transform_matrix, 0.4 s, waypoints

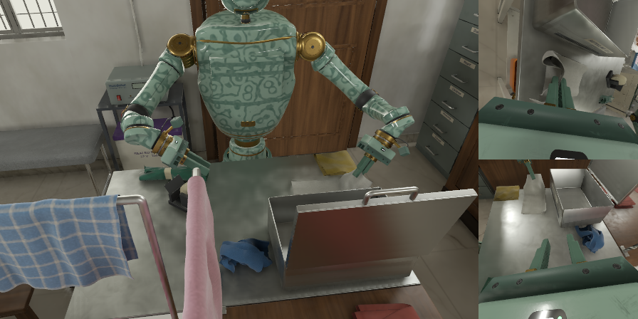R 584 -141 197, 14 82 -55, 97 1 26, 34. L 506 343 86, 32 -57 -76, 0 -80 60, 3. Base. Camera 1332 -43 769, -81 0 -59, 2 100 -3
right matrix: -0.218 0.966 0.140 0.584 0.566 0.008 0.824 -0.141 0.795 0.258 -0.548 0.197; gripper: 0.034
left matrix: 0.947 0.002 0.320 0.506 0.194 -0.801 -0.566 0.343 0.255 0.599 -0.759 0.086; gripper: 0.003
base: 0.000 0.000 0.000

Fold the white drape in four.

right matrix: -0.218 0.966 0.140 0.584 0.566 0.008 0.824 -0.141 0.795 0.259 -0.549 0.197
left matrix: 0.950 -0.002 0.313 0.505 0.116 -0.927 -0.356 0.310 0.291 0.374 -0.881 0.105; gripper: 0.004
